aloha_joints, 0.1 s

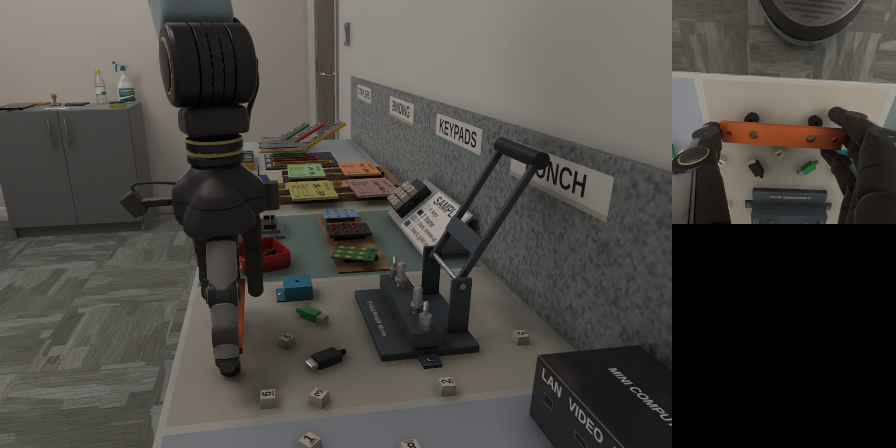R joints -32 49 -54 126 -114 -42 18, 566 -106 57, 1 0 -100, -4 100 0, 152, tips 0 -95 175, 30 67 179, 0 86 176, -30 67 179. Torso joints 515. Camera 630 -661 351, 11 94 -33, 99 -12 -1
[-0.557, 0.850, -0.940, 2.195, -1.987, -0.731, 0.323, 1.00, 0.000, -0.095, 0.175, 0.030, 0.067, 0.179, 0.000, 0.086, 0.176, -0.030, 0.067, 0.179, 0.515]

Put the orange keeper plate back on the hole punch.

[-0.598, 0.842, -1.001, 2.122, -2.080, -0.810, 0.436, 0.94, 0.000, -0.082, 0.180, 0.030, 0.068, 0.180, 0.000, 0.065, 0.180, -0.030, 0.068, 0.180, 0.515]
